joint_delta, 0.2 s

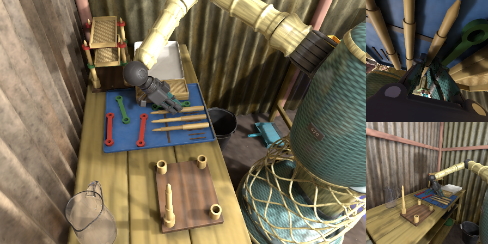R joints 121 65 42 112 125 92 48, 517 -387 40, -60 13 -79, -21 -98 0, 14. Torso joints 432. Camera 792 303 766, -28 -61 -74, -93 38 4

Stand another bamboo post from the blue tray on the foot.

R522498507502513511513486
